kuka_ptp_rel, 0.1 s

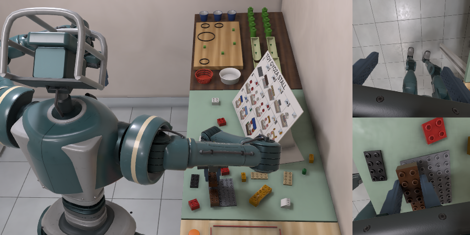R joints 64 61 -101 109 -115 64 32, 366 -282 53, 0 0 -100, 40 -92 0, 31. L joints 101 51 -89 109 100 -97 59, 428 213 353, 0 0 -100, 0 -100 0, 110. Torso joints 505. Base. Camera -623 -616 1257, 69 32 -65, 38 -92 -6

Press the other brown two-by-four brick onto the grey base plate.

R: PTP_REL {A1 -0.54, A2 -0.42, A3 -0.13, A4 -0.79, A5 -0.32, A6 -0.61, A7 -0.08}
R: GRIP(0.0)
